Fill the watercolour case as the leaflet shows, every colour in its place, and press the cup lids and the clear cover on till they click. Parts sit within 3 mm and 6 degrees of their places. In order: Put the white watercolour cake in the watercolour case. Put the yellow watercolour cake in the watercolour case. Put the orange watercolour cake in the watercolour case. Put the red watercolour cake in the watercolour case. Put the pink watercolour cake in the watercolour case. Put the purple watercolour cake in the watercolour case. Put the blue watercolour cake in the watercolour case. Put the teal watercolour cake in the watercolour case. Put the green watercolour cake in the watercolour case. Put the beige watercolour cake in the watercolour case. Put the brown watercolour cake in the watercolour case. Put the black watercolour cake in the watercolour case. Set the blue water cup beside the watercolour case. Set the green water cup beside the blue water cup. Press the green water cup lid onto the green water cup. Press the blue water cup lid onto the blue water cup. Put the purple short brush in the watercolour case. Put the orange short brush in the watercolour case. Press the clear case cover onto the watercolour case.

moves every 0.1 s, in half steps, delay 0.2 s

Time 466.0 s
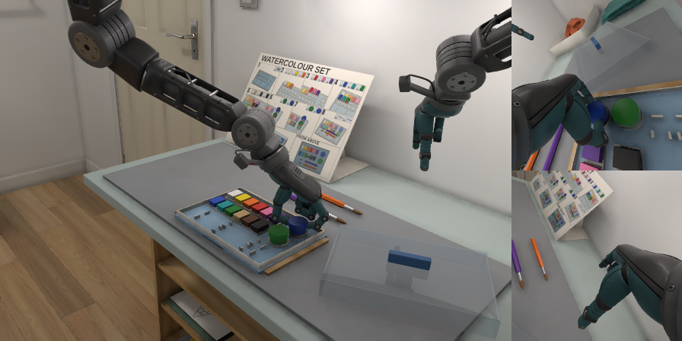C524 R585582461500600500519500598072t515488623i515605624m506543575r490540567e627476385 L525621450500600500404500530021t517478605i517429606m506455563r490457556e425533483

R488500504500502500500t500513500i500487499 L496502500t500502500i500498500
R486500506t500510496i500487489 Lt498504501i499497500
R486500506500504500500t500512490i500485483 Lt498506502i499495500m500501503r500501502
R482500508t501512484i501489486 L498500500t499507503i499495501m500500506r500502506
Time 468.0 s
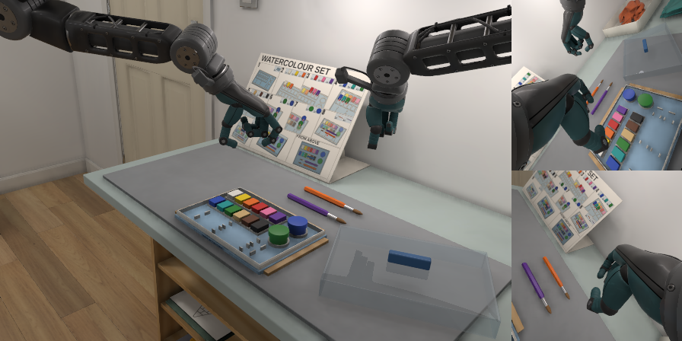C524 R562582469500600500535500594012t517528606i518566608m506543574r490540566e618502390 L494583467500600499404500473031t516485607i516421608m506457574r490460566e383517477

R466502511500510500500 L403500556502462500500
R468500513500510500500 L403502556500462500500
R466500511500508500500 L403500556500462500500
R466502513500508500500 L401502556500462502500
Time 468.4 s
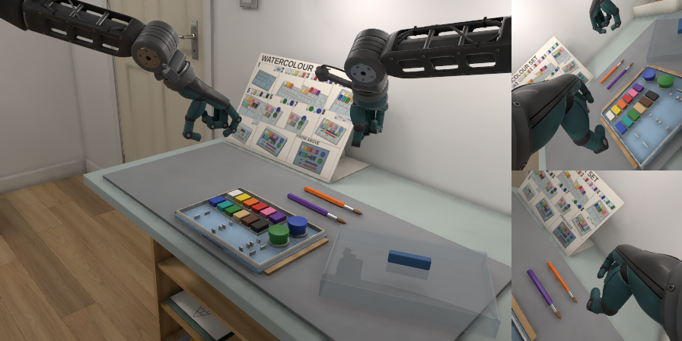C524 R555582472500600500541500591012t517528606i518566608m506544574r490540566e613510392 L474583478500600500414500449031t516485607i516421608m506457574r490460566e368502473

R466504511500508500500 L401500556502462502500
R468504511500510500500e470534519 L399500558502464500500
R468506511500510500500 L399500558500466500500
R470508513500508500500 L399502560500466500500
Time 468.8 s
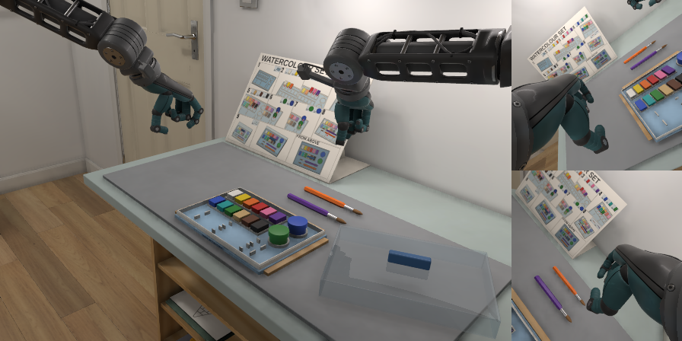C524 R547583474500600500547500588012t517528606i518566608m506544574r490540566e607518395 L452583491500600500432500427031t516485607i516421608m506457574r490460566e360486472

R472510511500508500500 L401500558500468500500
R474512509500510498500 L403500554500472500500
R476514509502510498500 L411500550500478500500
R476516509502510500500 L425500542500482500500
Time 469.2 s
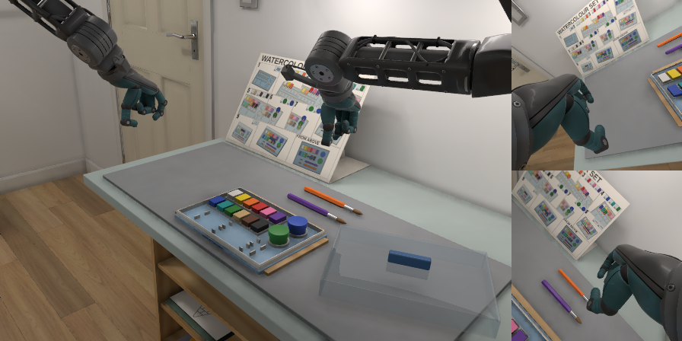C524 R542585476500600500552500585012t517528606i518566608m506544574r490540566e600524398 L434583501500600500447500415031t516485607i516421608m506457574r490460566e357471475

R480520508500508500500 L449500529500488500500
R484526504500508500500 L478500513
R488530504500508500500
R490532502500510500500
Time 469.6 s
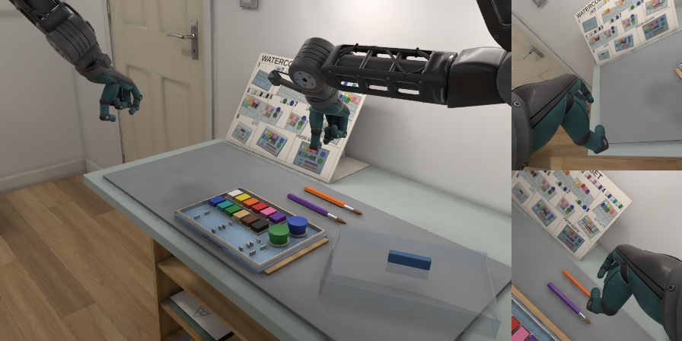C524 R538590478500600501558499581012t517528606i518566608m506544574r490540566e594529400 L423583507500600499455500411031t516485607i516421608m506457574r490460566e357464476

R490532504500510500500 L500500500
R492534504500508500500e482510510
R496534502500508500500
R500534502500508500500
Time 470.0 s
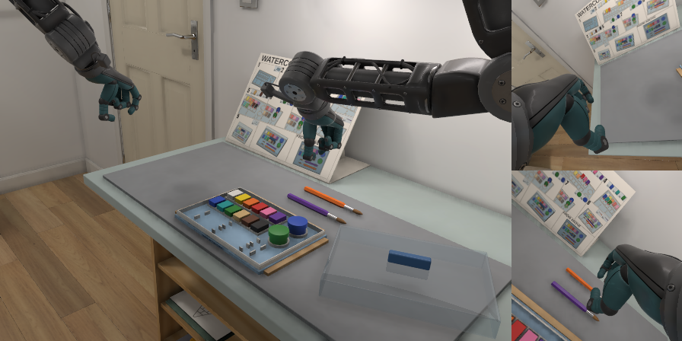C524 R536596479501600500563500578012t517528606i518566608m506544574r490540566e589531400 L423583507500600500455500411031t516485607i516421608m506457574r490460566e357464476

R500536498500508500500
R500536500500506500500
R500534500500506500500
R500532500500506500500
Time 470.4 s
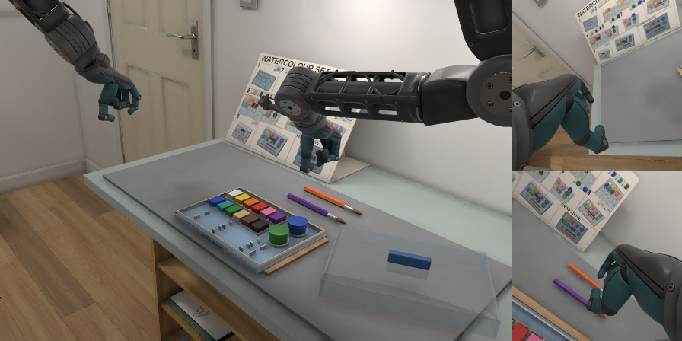C524 R536603479500600500567500574012t517528606i518566608m506544574r490540566e586533401 L423583507500600500455500411031t516485607i516421608m506457574r490460566e357464476

R500530498500506500500
R500530500500506500500
R500530500500506500500
R498528500502506500500
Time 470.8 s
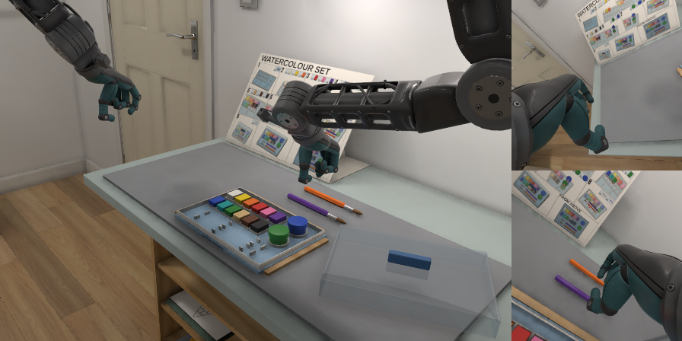C524 R536609479501600500570500572012t517528606i518566608m506544574r490540566e583534401 L423583507500600500455500411031t516485607i516421608m506457574r490460566e357464476

R498524498e492504508
R500524500500504500500
R502522502
R500522500500504500500
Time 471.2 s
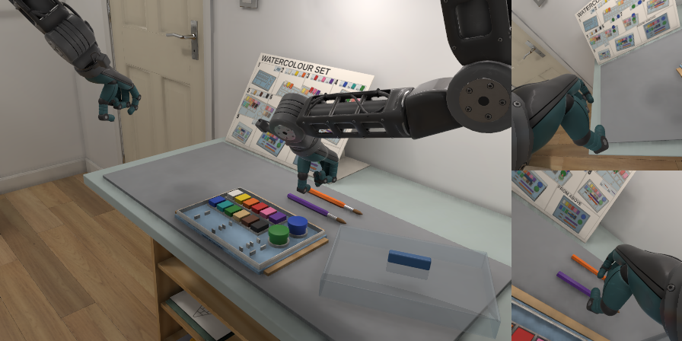C524 R536615479501600500572499569012t517528606i518566608m506544574r490540566e581535402 L423583507500600500455500411031t516485607i516421608m506457574r490460566e357464476

R500520498
R500516500500502500500
R502514500500502500500
R500514500
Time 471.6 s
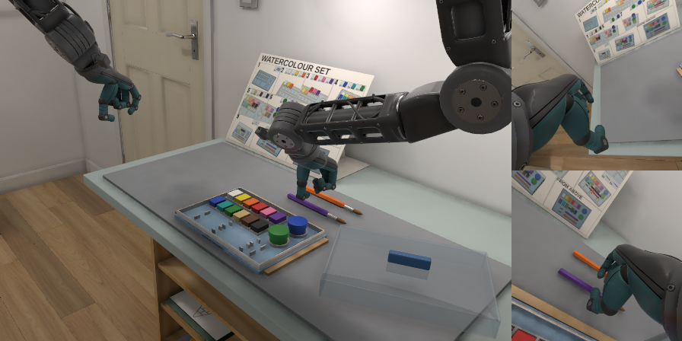C524 R536618479501600500573499568012t517528606i518566608m506544574r490540566e579536403 L423583507500600500455500411031t516485607i516421608m506457574r490460566e357464476

R498512500
hold
R500502500
hold
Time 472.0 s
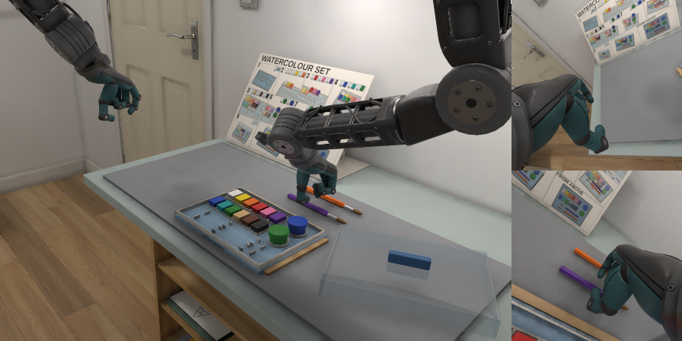C524 R536620479501600501574499568012t517528606i518566608m506544574r490540566e578537403 L423583507500600500455500411031t516485607i516421608m506457574r490460566e357464476

hold
hold
R500512500
R500524502
R500526502
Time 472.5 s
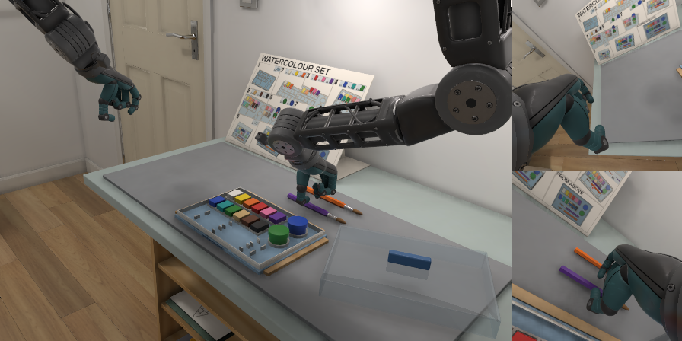C524 R536621479501600501574499568012t517528606i518566608m506544574r490540566e578537403 L423583507500600500455500411031t516485607i516421608m506457574r490460566e357464476

R498518502
R500512500
R500508500
R500504500
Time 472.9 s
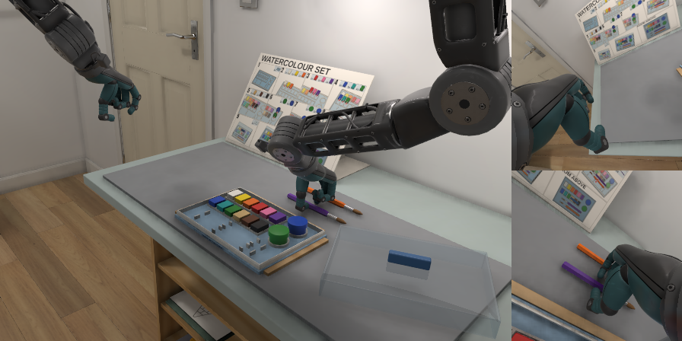C524 R536625479501600500574499568012t517528606i518566608m506544574r490540566e576537404 L423583507500600500455500411031t516485607i516421608m506457574r490460566e357464476

hold
hold
Rt500505500i500495500
hold
Ri501495500
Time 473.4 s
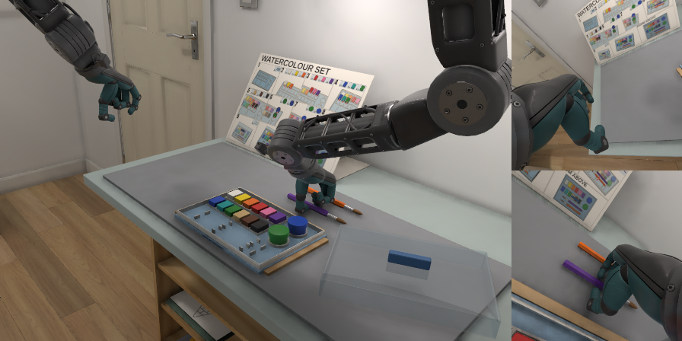C524 R536626479501600501574499568011t517529606i517565608m506544574r490540566e576537404 L423583507500600500455500411031t516485607i516421608m506457574r490460566e357464476

Rt500502500i501495500
Ri501495500
Rt500502500i500495500
Rt500499499i500499499
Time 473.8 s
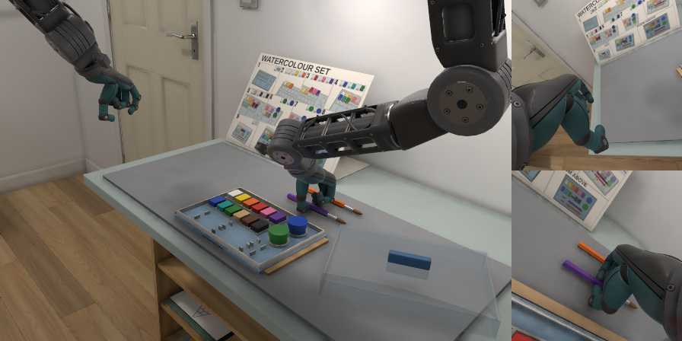C524 R536626479501600501574499568003t517533606i519559608m506544574r490540566e576537404 L423583507500600500455500411031t516485607i516421608m506457574r490460566e357464476

Rt500502499i500498498m500500498r500500498
Rt501504498i501496497m500500497r500500497
Rt501505498m500500497r500500497
Rt501506498i501494498m500500497r500500497
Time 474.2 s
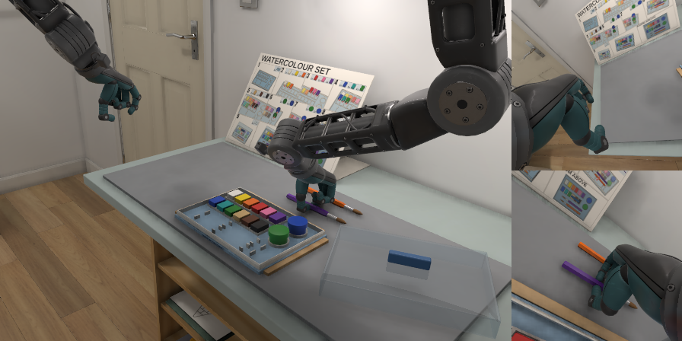C524 R536626479501600501574499568002t517533606i518557607m507544573r490540564e576537404 L423583507500600500455500411031t516485607i516421608m506457574r490460566e357464476

Rm500500497r500500497
R500490500m500500497r500500497
R500472500i501494497m500500497r500500497
R498458498498490502500m500500497r500501497e530490495
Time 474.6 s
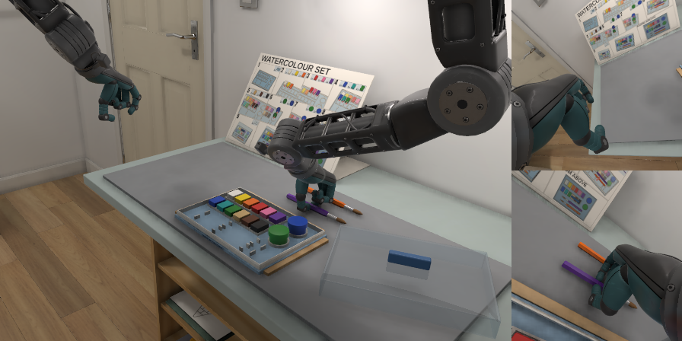C524 R536625479501600501574499568001t518534606i519556608m507544569r490540561e576537404 L423583507500600500455500411031t516485607i516421608m506457574r490460566e357464476

R496454496498472502500t500507497i501493497m500500497r500501497e548482495
R492456492496454502500e560474495
R482460486496442504500m500500497r500501498e562470497
R472468481494436504500e560468501
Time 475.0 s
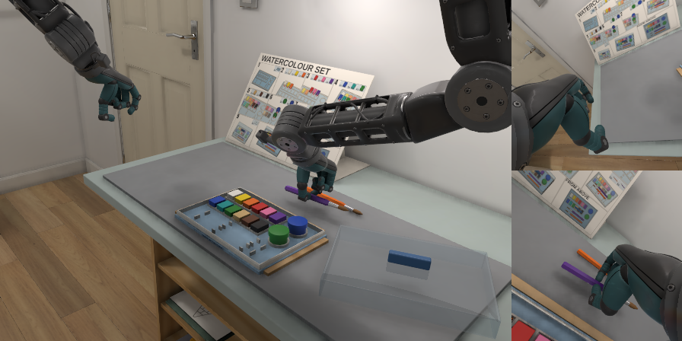C524 R535617478500600499561501579001t518534606i518556608m507544565r490541557e584534402 L423583507500600500455500411031t516485607i516421608m506457574r490460566e357464476

R469478477494432504500e554470507
R467488477492432504500m500501499r500501500e548472515
R467494477492432502500
R467498477492430502500 L500500500
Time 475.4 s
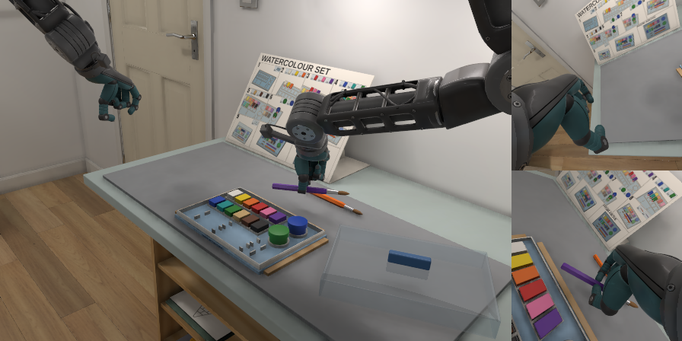C524 R529612474499600494520506598001t517534606i518556609m507544563r490542556e595528404 L423583507500600500455500411031t516485607i516421608m506457574r490460566e357464476

R467500477492430502500
R469500477492432500500
R468500479494432498500e523478553
R466500479494430498500
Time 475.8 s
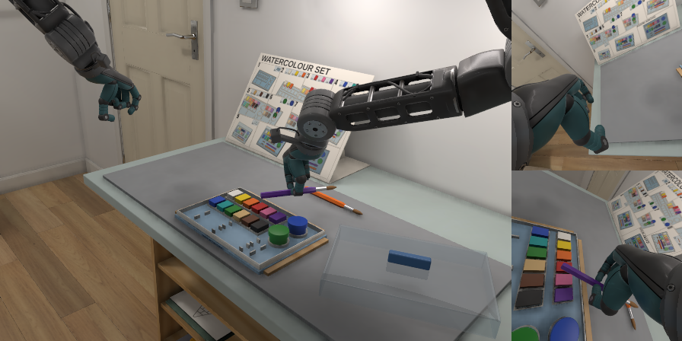C524 R523611469504599489472511595001t517534606i518556609m507545562r490543556e601524410 L423583507500600500455500411031t516485607i516421608m506457574r490460566e357464476

R468500479494430498500
R469500477492430496500
R469500477494430496500
R466500479494430496500
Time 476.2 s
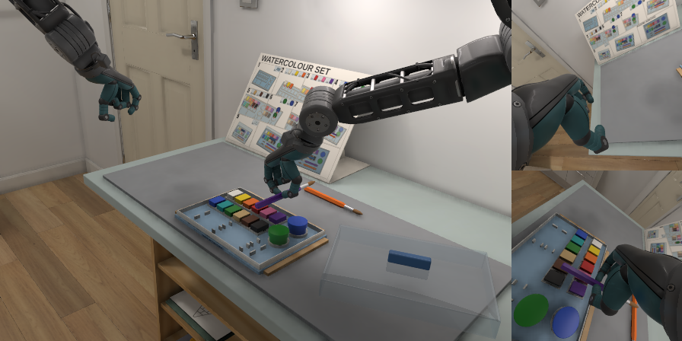C524 R516612464512599489431516571001t517534606i518556609m507545562r490543556e603520422 L423583507500600500455500411031t516485607i516421608m506457574r490460566e357464476

R467500477494432494500e482476592
R467500475496432494500e472476597
R469500475498430492500e464474595
R467500475498430492500
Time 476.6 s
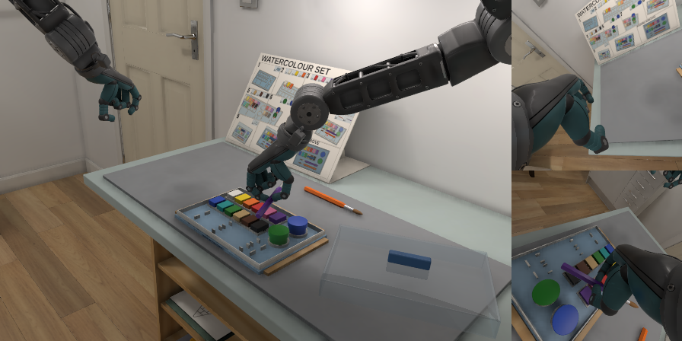C524 R509612459521598495406521525001t517534606i518556609m507545562r490543556e600516439 L423583507500600500455500411031t516485607i516421608m506457574r490460566e357464476

R465498473498432492500
R463500473498432494500
R465502471500432494500
R465506471502434494500e431494554
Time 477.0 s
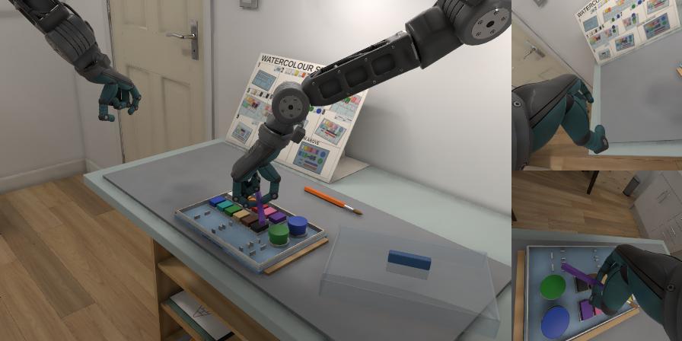C524 R503611455525597505405526485001t517534606i518556609m507545562r490543556e590512456 L423583507500600500455500411031t516485607i516421608m506457574r490460566e357464476

R465510471502440494500e439512525
R469516473502448494500e452528501
R476520479502456496500e462532487
R484526488502468496500e474532481
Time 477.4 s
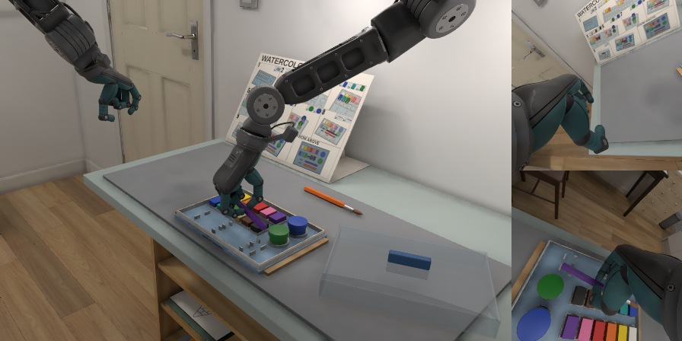C524 R496613450525595517420530448001t517534606i518556609m507545562r490543556e578513462 L423583507500600500455500411031t516485607i516421608m506457574r490460566e357464476

R492530494500482498500e487532472
R496526498e495528472
hold
hold
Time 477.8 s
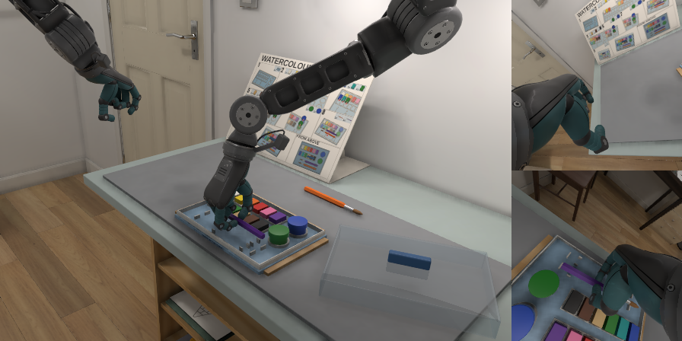C524 R494619448523595521430531436001t517535606i518556609m507545562r490543556e574519458 L423583507500600499455500411031t516485607i516421608m506457574r490460566e357464476

R500500500
hold
Rt501505498i502493495
hold
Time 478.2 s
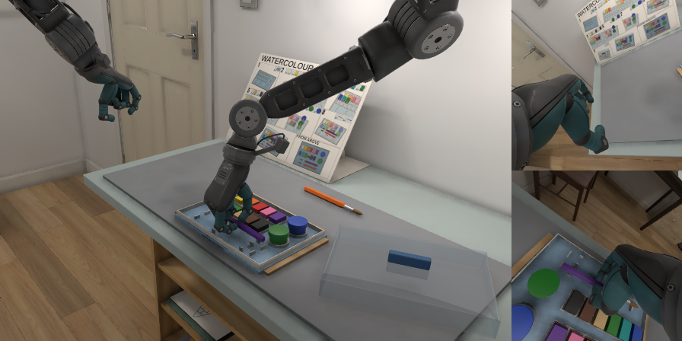C524 R494619448523595521430531436001t517534606i518556609m507545562r490543556e574520457 L423583507500600500455500411031t516485607i516421608m506457574r490460566e357464476

R500504502498502498500
R498510500494506496500e490512490
R496512500494506494500e490516484
R498510498496504496500e494516480
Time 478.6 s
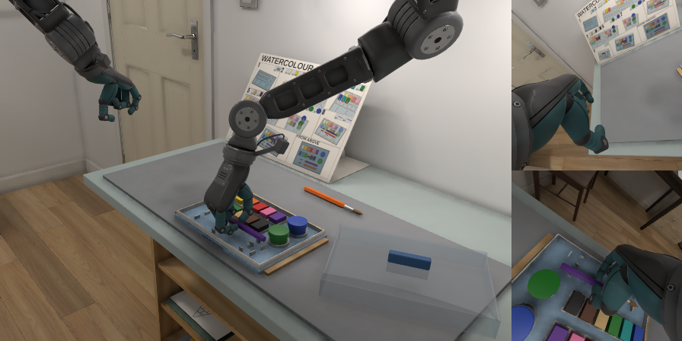C524 R494621448526595518429531437001t518534606i520556608m507545562r490543556e573521456 L423583507500600500455500411031t516485607i516421608m506457574r490460566e357464476

R500506500e500512482
R502504502e504512482
Re504510488
R500502500
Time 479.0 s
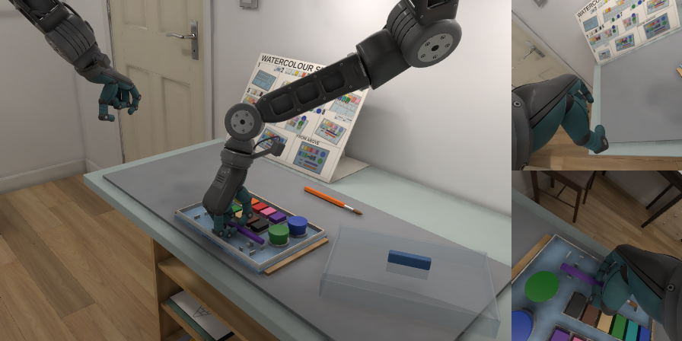C524 R494622448527595517429532438001t518534606i520556608m507545562r490543556e573523453 L423583507500600500455500411031t516485607i516421608m506457574r490460566e357464476

hold
hold
Rt500504498i500495497
Rt500501499i500498499e502502494
Rt500499500i500501500e502506488
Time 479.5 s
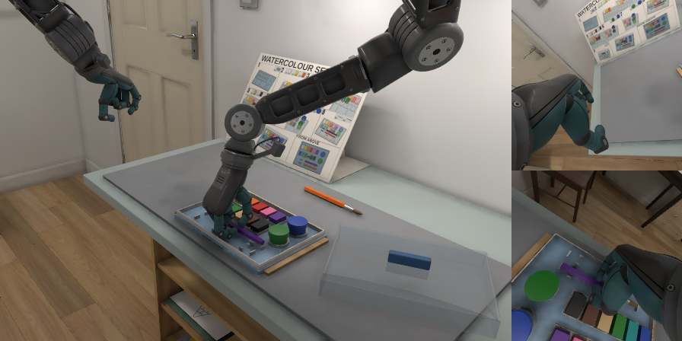C524 R494622448527595517429532438001t518534606i520556608m507545562r490543556e573524452 L423583507500600500455500411031t516485607i516421608m506457574r490460566e357464476

Rt500496501i500503500
Rt500494501i500505500
Rt499494500i499508500m500499505r500498504
Rt500499500m500499506r500497506
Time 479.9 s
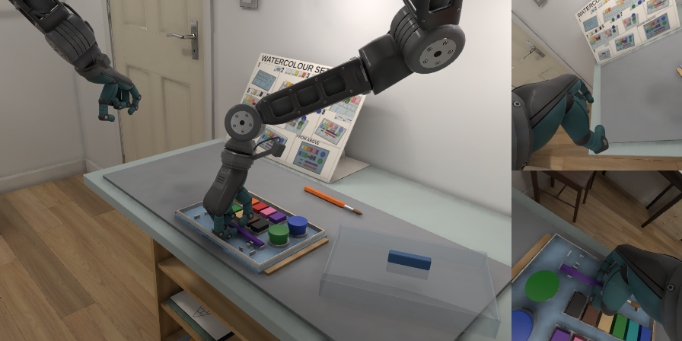C524 R494622448527595517429532438005t518532607i519558608m507545562r490543556e574525450 L423583507500600500455500411031t516485607i516421608m506457574r490460566e357464476

Ri499504500m500500507r500497507
Rt500501500i499503500m500500506r500499506
R498500498i499503500m500500505e502506492
R498498500i499503500e502508486
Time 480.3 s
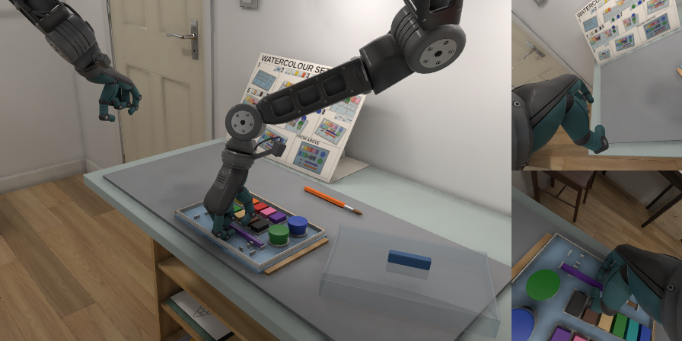C524 R495622448527595517429532438009t518529607i518563608m507544570r490540563e574525450 L423583507500600500455500411031t516485607i516421608m506457574r490460566e357464476

Ri499503500
R498494500m500500501
R502482502i499502501
R508466506500500500500
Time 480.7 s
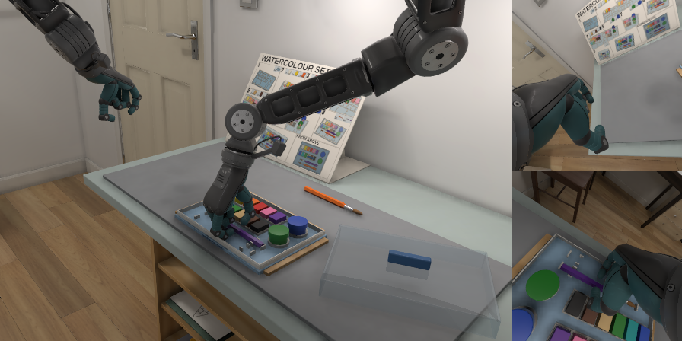C524 R494621448527595517428531438011t518529607i517565607m507544574r490540565e574526449 L423583507500600500455500411031t516485607i516421608m506457574r490460566e357464476

R529460523498500502500i500499500
R553464541496500506500i500498500
R577478562494498510500
R588490570492498512500i500499500
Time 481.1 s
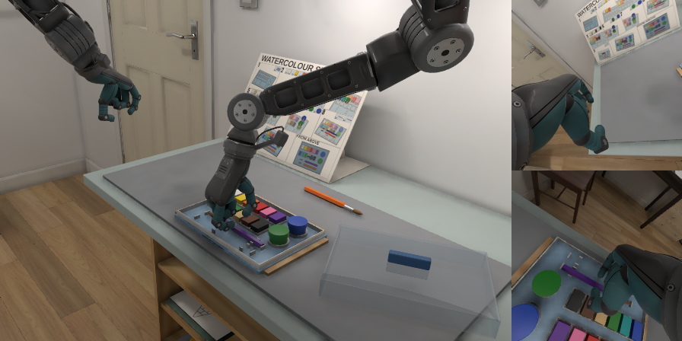C524 R498615451526595516428530437011t518529607i517566608m507544574r490540565e581521450 L423583507500600500455500411031t516485607i516421608m506457574r490460566e357464476

R594498576492498514500
R594500576490500516500
R594502578490500516500
R596502576490498516500
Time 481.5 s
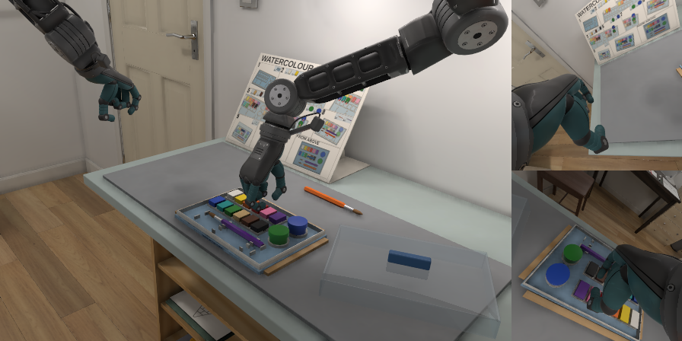C524 R515613465517598512427520435010t518529607i517565608m507544574r490540565e594514450 L423583507500600500455500411031t516485607i516421608m506457574r490460566e357464476

R596502576492498516500
R592502574492498514500
R582510568492498512500
R569520558494498510500
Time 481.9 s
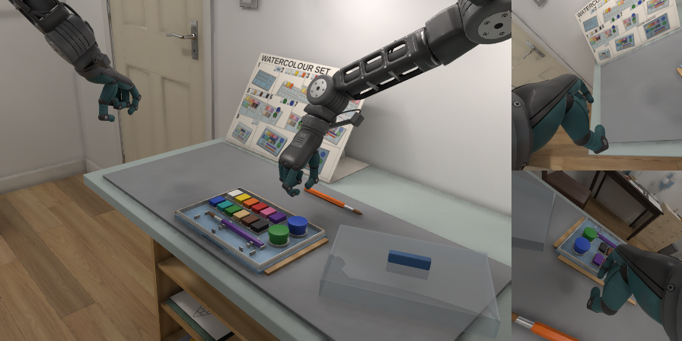C524 R534613480506600505426508434010t518529607i517565608m507544574r490540565e599511448 L423583507500600500455500411031t516485607i516421608m506457574r490460566e357464476

R543534535
R522538517498500502500e472514513
R504528504
R502512502
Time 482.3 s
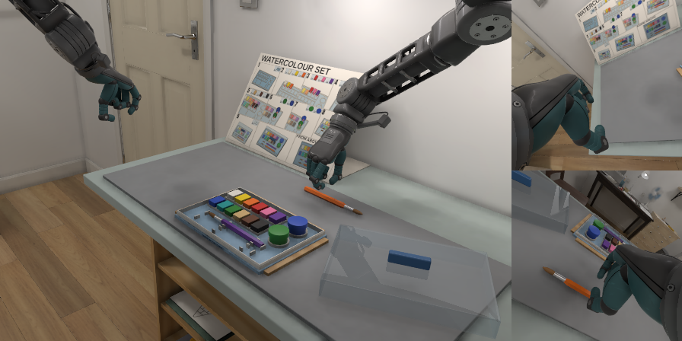C524 R546618490500600501426500433010t518529607i517565608m507544574r490540565e594513450 L423583507500600500455500411031t516485607i516421608m506457574r490460566e357464476

hold
hold
hold
R500512500t500499500i500501500
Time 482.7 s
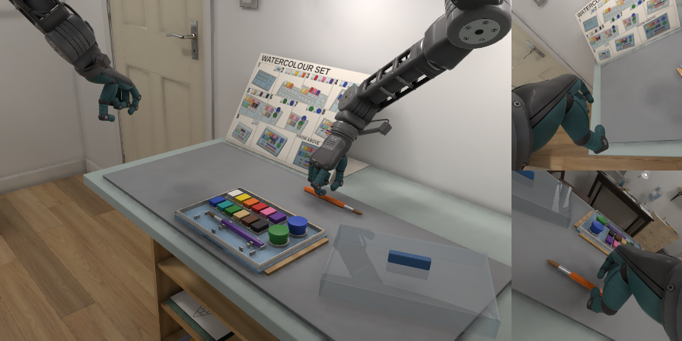C524 R546620490500600500426500433010t518529607i517565608m507544574r490540565e593514451 L423583507500600500455500411031t516485607i516421608m506457574r490460566e357464476

R500524500
R498526500
R498518502
R502512500
